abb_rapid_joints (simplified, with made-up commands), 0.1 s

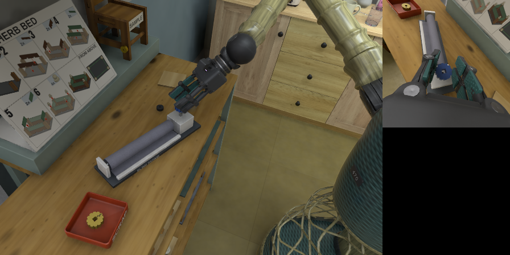R joints 137 59 50 130 65 44 62, 708 -192 121, 71 29 -65, 38 -93 0, 38. Torso joints 469. Camera 710 479 686, -5 -70 -71, -100 -1 8
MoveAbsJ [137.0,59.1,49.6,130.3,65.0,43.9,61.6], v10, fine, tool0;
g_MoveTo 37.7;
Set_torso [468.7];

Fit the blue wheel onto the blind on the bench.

MoveAbsJ [135.8,59.3,49.3,130.7,62.7,43.5,63.0], v100, fine, tool0;
g_MoveTo 32.2;
